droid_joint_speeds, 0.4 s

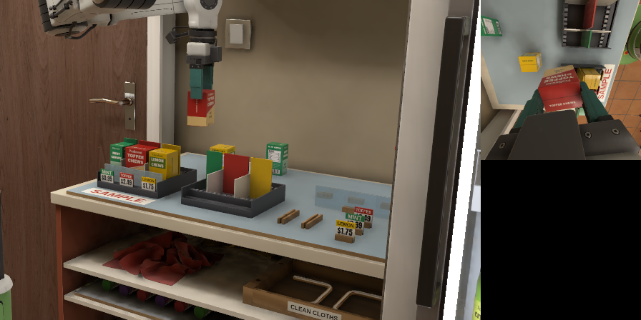R joints -66 79 84 102 -80 -98 42, 765 110 247, 1 0 -100, -97 -23 0, 63. Torso joints 558. Base. Camera -579 -747 436, 85 47 -22, 49 -87 4

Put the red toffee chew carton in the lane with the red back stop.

[0.08, -0.05, 0.01, 0.22, 0.01, -0.05, -1.03, 0.35, 0.003, 0.000, 0.000, 0.000]
